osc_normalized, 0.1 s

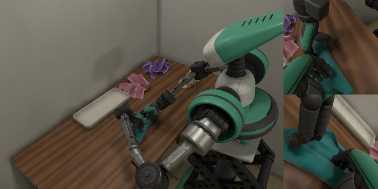R 420 64 797, -5 -2 -100, 99 10 -5, 86, tips 15 -4 125, 21 97 125, 4 97 125, -13 98 121, -28 97 106. L 411 201 848, 0 10 -100, -8 99 10, 51, tips 14 -14 124, 21 -79 125, 4 -80 126, -13 -80 122, -28 -82 109. Base. Camera -70 814 1708, 46 -63 -62, -83 -56 -4

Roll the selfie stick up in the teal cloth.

[0.000, 0.000, 0.000, 0.000, 0.000, 0.000, -0.80, 0.000, 0.000, 0.000, 0.000, 0.000, 0.000, 0.000, 0.000, 0.000, 0.000, 0.000, 0.000, 0.000, 0.000, 0.000, 0.002, -0.011, -0.013, 0.000, 0.000, 0.000, -0.06, 0.000, 0.000, 0.000, 0.000, 0.000, 0.000, 0.000, 0.000, 0.000, 0.000, 0.000, 0.000, 0.000, 0.000, 0.000, 0.000, 0.000, 0.000]
